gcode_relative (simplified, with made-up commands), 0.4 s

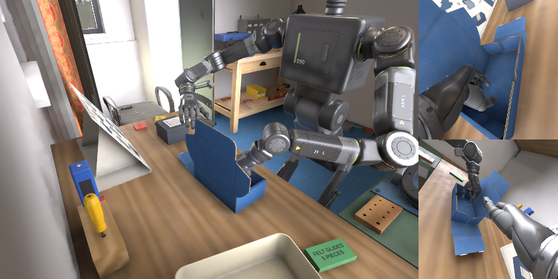R 481 -172 129, 16 34 -93, 40 84 37, 0, tips 64 95 80, 23 80 105, 4 84 112, -13 78 106, -31 68 91. L 489 83 35, 0 0 -100, -68 73 0, 16, tips 15 -25 124, 15 -69 126, 6 -44 75, -10 -41 66, -21 -39 60. Base. Camera 897 515 553, -50 -70 -51, -82 58 0

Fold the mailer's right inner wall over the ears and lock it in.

T1 G91 G1 X-2.6 Y0.2 Z1.6 A0.0 B-0.1 C0.0 S0.0
T2 G91 G1 X-1.9 Y-0.1 Z-28.9 A0.0 B-0.2 C0.0 S16.4
